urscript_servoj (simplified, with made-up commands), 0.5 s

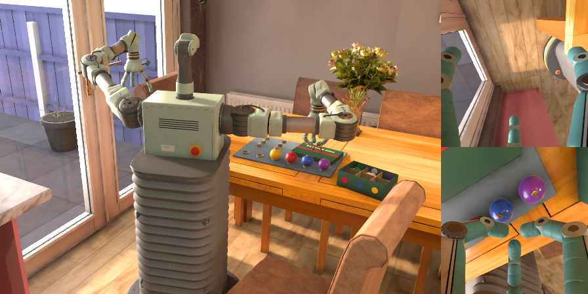R joints 96 93 -83 118 -130 126 -27, 312 -498 905, 0 -1 -100, -99 -13 0, 18, tips 0 -17 132, 15 8 133, -15 8 133. L joints 119 51 -102 76 -124 133 -113, 520 392 1043, 0 0 -100, 0 -100 0, 142, tips 0 82 147, 71 -41 147, -71 -41 147. Torso joints 257. Base. Camera -1516 -424 1619, 91 17 -38, 19 -98 1
right: servoj([1.6731, 1.6244, -1.4553, 2.0508, -2.2635, 2.2068, -0.4794])
right: rq_move(223)
right: set_thumb([0.000, -0.017, 0.132])
right: set_index([0.015, 0.008, 0.133])
right: set_middle([-0.015, 0.008, 0.133])
left: servoj([2.0804, 0.8875, -1.7727, 1.3303, -2.1611, 2.3222, -1.9797])
left: rq_move(0)
left: set_thumb([0.000, 0.082, 0.147])
left: set_index([0.071, -0.041, 0.147])
left: set_middle([-0.071, -0.041, 0.147])
set_torso([0.257])
set_base([0.000, 0.000, 0.0000])

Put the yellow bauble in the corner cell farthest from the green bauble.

right: servoj([1.6681, 1.2955, -1.5065, 2.1954, -2.1582, 2.0753, 0.2905])
right: set_index([0.015, 0.009, 0.132])
left: servoj([2.0784, 0.8899, -1.7709, 1.3342, -2.1609, 2.3205, -1.9767])
set_torso([0.258])
set_base([0.000, 0.000, -0.0003])
